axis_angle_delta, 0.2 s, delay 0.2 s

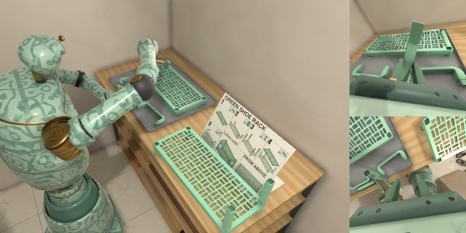R 524 4 1060, -1 0 -100, -25 -97 0, 42. L 528 169 911, 89 25 -38, 8 -91 -41, 24. Base. Camera 82 -936 1825, 38 63 -68, 85 -53 -1

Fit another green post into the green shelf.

right position: 0.0 0.0 0.0
left position: -0.9 -11.0 1.1; rotation: -0.58 -0.57 -0.58 28.0; gripper: 0.0
